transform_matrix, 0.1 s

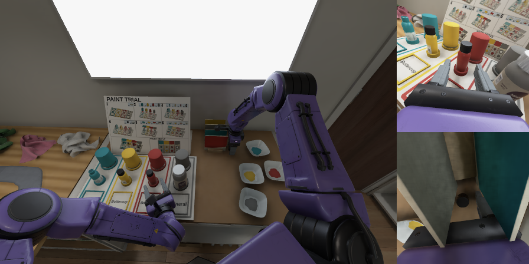R 508 -448 27, 0 0 -100, 86 -50 0, 57. L 468 -19 76, 97 0 -24, 0 -100 0, 57. Base. Camera 122 -39 680, 63 -33 -70, -47 -88 0
right matrix: 0.502 0.865 -0.005 0.508 0.865 -0.502 0.000 -0.448 -0.003 -0.004 -1.000 0.027; gripper: 0.057
left matrix: 0.242 -0.004 0.970 0.468 -0.002 -1.000 -0.003 -0.019 0.970 -0.001 -0.242 0.076; gripper: 0.057
base: 0.000 0.000 0.000

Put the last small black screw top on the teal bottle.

right matrix: 0.502 0.865 0.003 0.508 0.865 -0.502 -0.004 -0.448 -0.002 0.005 -1.000 0.027; gripper: 0.019
